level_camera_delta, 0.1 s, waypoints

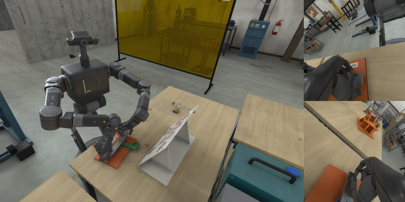R -215 786 575, 0 100 0, -49 0 -87, 5, tips 17 33 106, 19 60 108, 6 45 63, -10 42 56, -22 41 51. L -135 786 752, -1 100 0, 100 1 1, 5, tips 18 -32 106, 18 -60 108, 7 -45 62, -10 -43 56, -22 -41 51. Base. Camera 818, 3 56 83, 100 -6 0

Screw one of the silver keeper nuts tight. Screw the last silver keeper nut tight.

R502501500500493500497t500501500i500499500m500500500r500500500l501500501 L500500500500493499496t500499500i500501500m500500500r500500500l500500500 B500500500
